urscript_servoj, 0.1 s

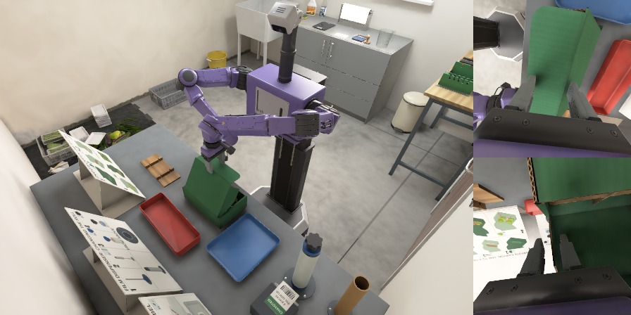R joints 104 27 44 129 -146 -103 158, 504 -85 133, 95 8 -30, -10 99 -4, 30. L joints 122 17 63 88 -29 -92 0, 498 30 228, -3 0 -100, 100 4 -3, 58. Torso joints 786. Base. Camera 986 694 1066, -48 -53 -70, -73 68 -1
servoj([1.8188, 0.4775, 0.7738, 2.2579, -2.5475, -1.7979, 2.7623]) # right
rq_move(174) # right
servoj([2.1226, 0.2884, 1.1031, 1.5392, -0.5110, -1.6144, -0.0012]) # left
rq_move(98) # left
set_torso([0.786])
set_base([0.000, 0.000, 0.0000])

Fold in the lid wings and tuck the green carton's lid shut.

servoj([1.8201, 0.4743, 0.7732, 2.2503, -2.5495, -1.7871, 2.7589]) # right
